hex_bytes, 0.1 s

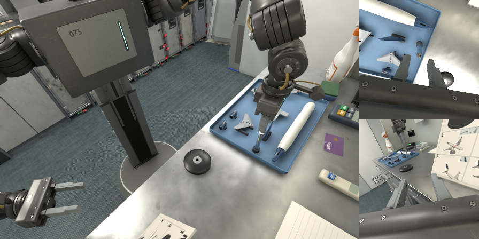R -326 462 191, 99 11 12, 12 0 -99, 50. L 208 429 371, 0 100 0, -61 0 -79, 35. Base. Camera 574, -8 72 69, 99 11 0

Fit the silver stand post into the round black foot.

8008008008008008008B980180281A800800800AE8800800800
